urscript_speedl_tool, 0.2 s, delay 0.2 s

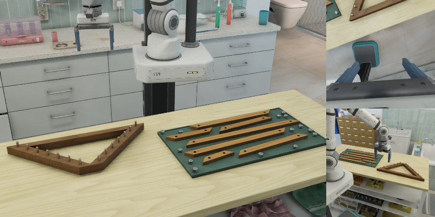R -249 463 1430, 0 100 0, -99 0 -14, 110. Base. Camera 746, 0 45 89, 100 -1 0

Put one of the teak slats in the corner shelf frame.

speedl(in_tool([-0.004, 0.005, -0.001, 0.00, 0.00, 0.00]), a=5)
rq_move(0)
set_base([0.058, -0.013, 0.40])
